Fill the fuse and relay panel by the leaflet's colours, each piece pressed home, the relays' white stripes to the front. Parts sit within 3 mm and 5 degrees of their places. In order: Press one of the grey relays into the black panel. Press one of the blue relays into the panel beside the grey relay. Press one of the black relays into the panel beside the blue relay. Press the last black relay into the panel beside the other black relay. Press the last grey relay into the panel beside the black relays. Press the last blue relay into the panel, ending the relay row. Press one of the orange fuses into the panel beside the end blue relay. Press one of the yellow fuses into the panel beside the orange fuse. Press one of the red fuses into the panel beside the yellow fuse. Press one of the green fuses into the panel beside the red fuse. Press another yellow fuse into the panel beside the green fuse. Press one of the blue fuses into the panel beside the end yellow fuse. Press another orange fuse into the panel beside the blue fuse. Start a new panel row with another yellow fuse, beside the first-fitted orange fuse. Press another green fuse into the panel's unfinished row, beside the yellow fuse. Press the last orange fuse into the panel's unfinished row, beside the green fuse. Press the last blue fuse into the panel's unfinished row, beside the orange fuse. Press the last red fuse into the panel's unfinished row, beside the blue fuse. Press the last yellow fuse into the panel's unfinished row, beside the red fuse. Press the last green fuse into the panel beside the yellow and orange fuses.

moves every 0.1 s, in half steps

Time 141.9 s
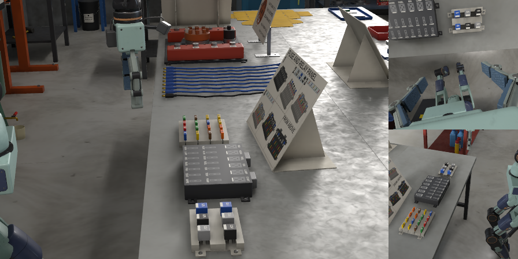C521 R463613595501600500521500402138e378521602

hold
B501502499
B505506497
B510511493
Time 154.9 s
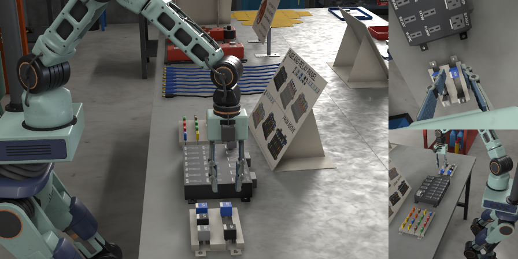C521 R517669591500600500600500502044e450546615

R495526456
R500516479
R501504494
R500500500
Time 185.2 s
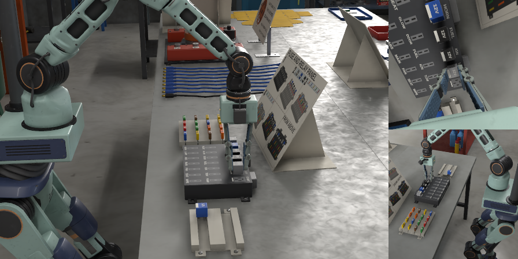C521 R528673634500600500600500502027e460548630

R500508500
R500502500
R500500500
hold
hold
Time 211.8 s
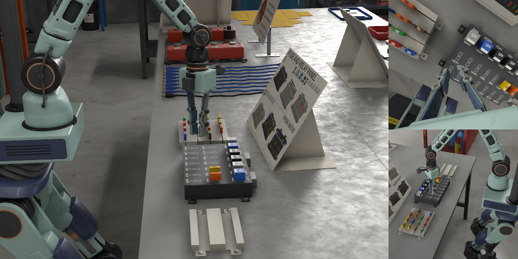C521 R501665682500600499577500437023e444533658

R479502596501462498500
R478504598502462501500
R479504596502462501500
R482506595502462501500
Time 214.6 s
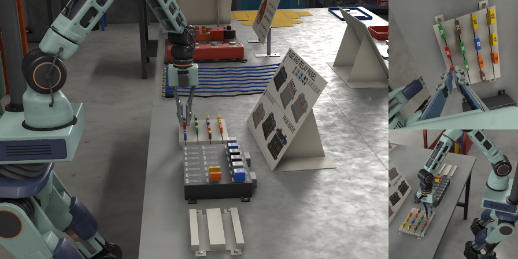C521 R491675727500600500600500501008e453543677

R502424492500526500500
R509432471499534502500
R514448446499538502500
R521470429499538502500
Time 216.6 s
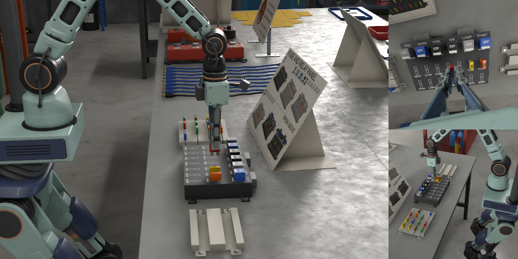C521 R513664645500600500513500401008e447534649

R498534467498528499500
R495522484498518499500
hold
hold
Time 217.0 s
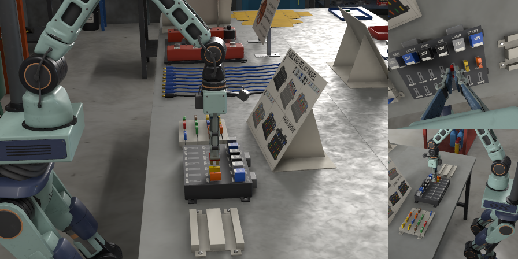C521 R512667641500600499502499400008e449536648

hold
R497508501
R496516500502500501500
R496522498
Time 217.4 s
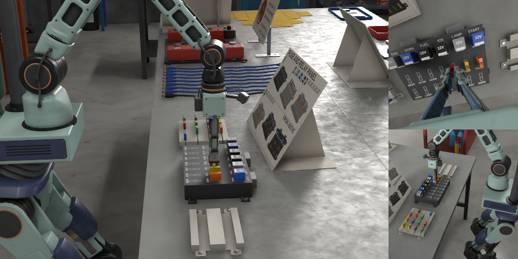C521 R512670641500600500502500400008e450537647

R499524497
R500524500
R501526503
R501524503
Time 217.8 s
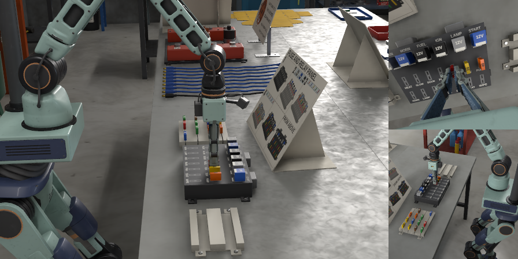C521 R512673641500600500502500400008e453538647

hold
R499506502
R499500502
R499498502
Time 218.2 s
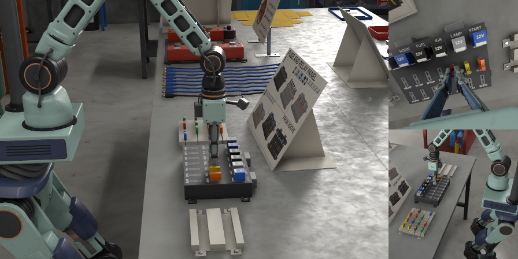C521 R512673641500600500502500400008e453538647

hold
hold
R501498503500500500515
hold
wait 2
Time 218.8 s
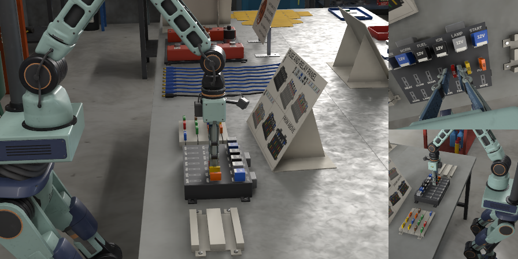C521 R512673642500600500502500400023e452538647

R501488498500494500500
R501468498500480500500
R497456514500470500500
R493458542500464500500
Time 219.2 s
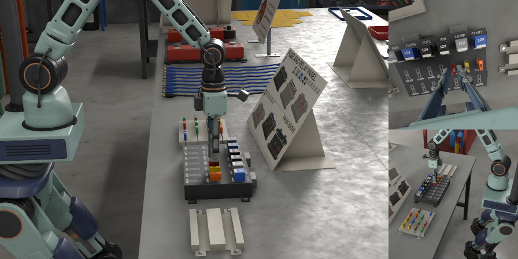C521 R512667642500600500515500401023e449536647

R491472566500462500500
R490490581500460500500
R489500586500460500500
R489502586502462501500
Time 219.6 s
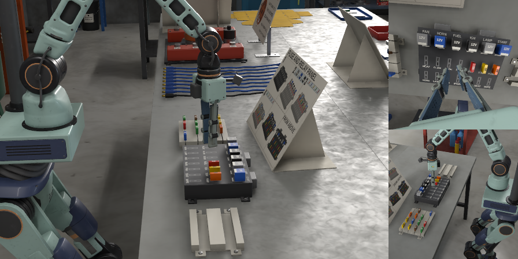C521 R510664659501600500544499410023e446533652

R489502586502462501500
R489504586500462500500
R490504584500462500500
R490504584502460501500
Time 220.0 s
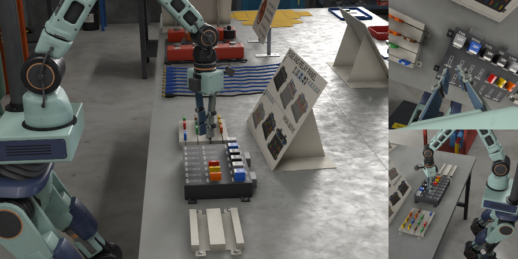C521 R507664678500600500568499426023e446534657

R489502586502460501500
R488502587500462500500
R489504586500462500500
R489504586502462501500
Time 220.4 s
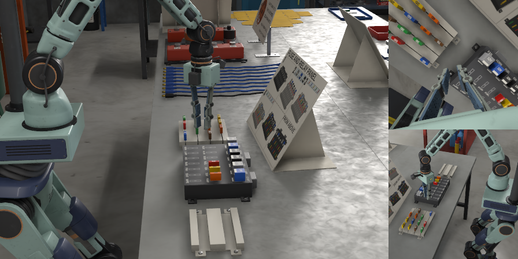C521 R505665697500600500586500450023e449536663

R490504584502462501500
R489506586501460498500
R490514584501460498500
R490520584502462501500
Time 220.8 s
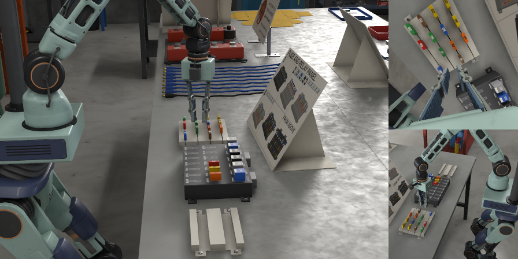C521 R503667716500600500598500478023e452540671

R492528569502464501500
R494530549501466498500
R496524528501476498500
hold
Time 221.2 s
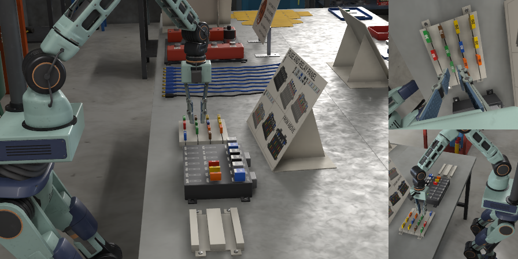C521 R501673727500600500600500502023e457546676

hold
hold
hold
R500516500
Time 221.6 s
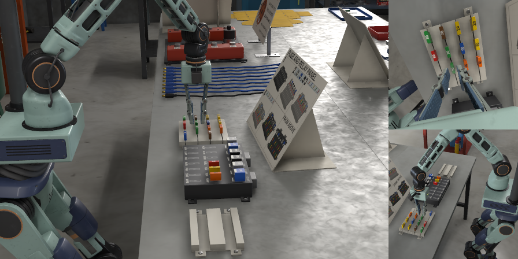C521 R501673727500600500600500503023e457546676

R498532499
R497534501
R500526500500500500477
hold
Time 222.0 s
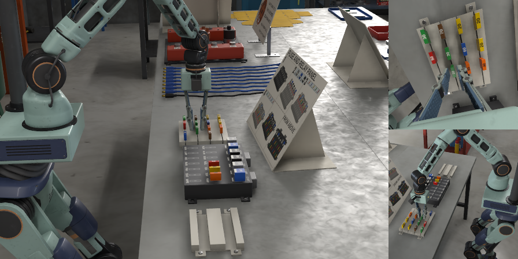C521 R501679727500600500600500503023e459549678

R500504500
R500500500
hold
hold
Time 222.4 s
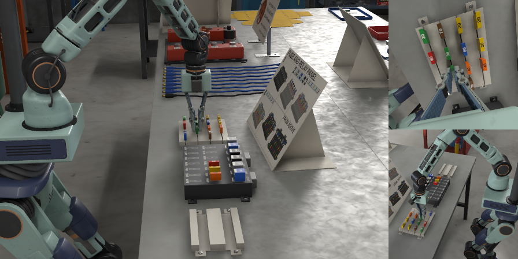C521 R501680727500600500600500502008e460549678

hold
hold
R500478500
R500454500500502500500
R499436497500514500500
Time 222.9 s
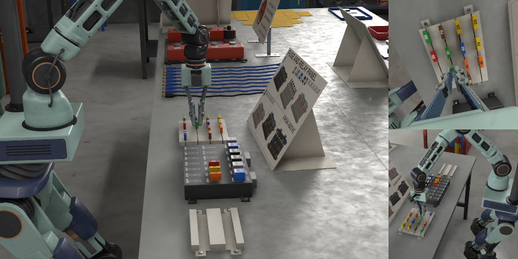C521 R501673727500600500600500500008e458547677

R500430496500526500500
R503432479499534502500
R509444459499536502500
R512466441500538500500
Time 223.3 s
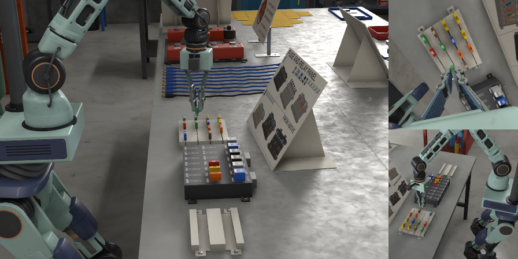C521 R502660721500600500597500475008e450539672

R512486429500540500500
R512498424500540500500
R515502424499538502500
R515502424499538502500
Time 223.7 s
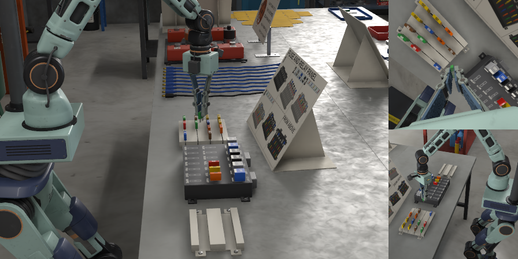C521 R505659704500600501585500447008e447536666

R515502424497538501500
R515502424498538499500
R513504423498538499500
R513502423500538500500
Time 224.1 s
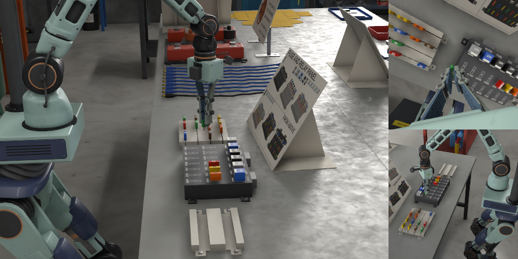C521 R508660687500600500566500425008e446534661

R515502424500538500500
R515502424500538500500
R515502424497538501500
R513502423498540499500
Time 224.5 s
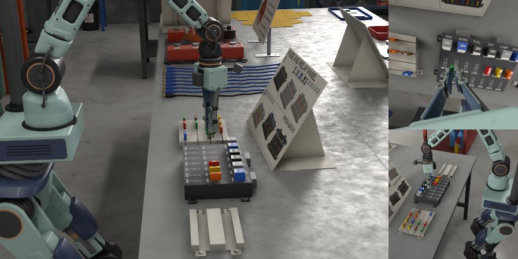C521 R512660670500600500541500409008e445533656

R512506424500540500500
R509512425500538500500
R506522430498536499500
R501532448498536499500
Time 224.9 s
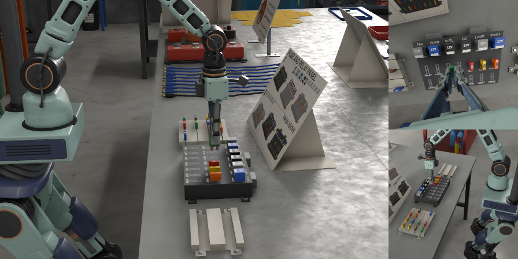C521 R513664654500600500513500401008e447534652

R496534466500530500500
R495522484498518499500
hold
hold
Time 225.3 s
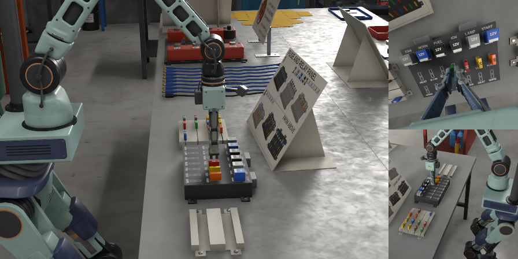C521 R512667651501600500502500400008e449536652

hold
R496508498
R495516497502500501500
R497522496
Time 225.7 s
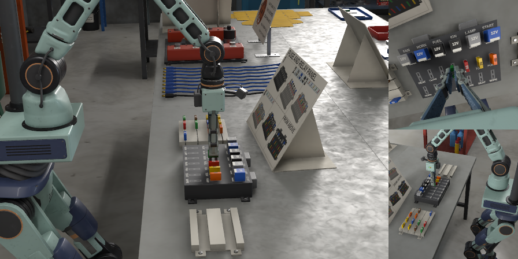C521 R512670651500600500502500400008e450536651

R498524499
R500524500
R500526500
R500524500
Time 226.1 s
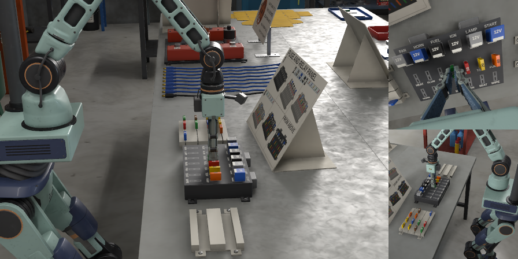C521 R512673651500600500502500400008e452538651

hold
R500506500
R500500500
R500498500
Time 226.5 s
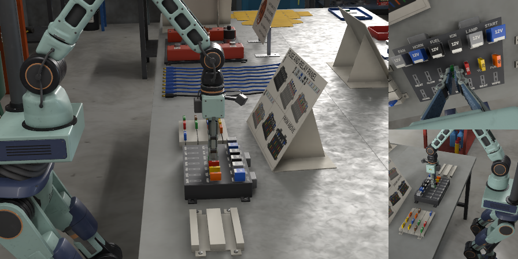C521 R512673651500600500502500400008e452538651

hold
hold
R500498500500500500515
hold
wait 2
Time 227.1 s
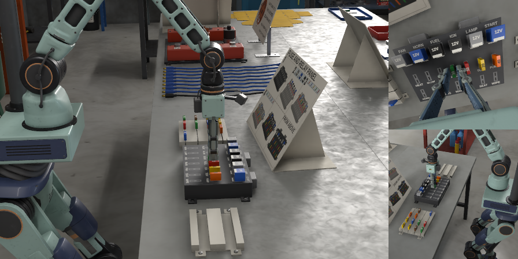C521 R512673651500600500502500400023e452538651

hold
hold
R500488500500492500500
R500468500500480500500
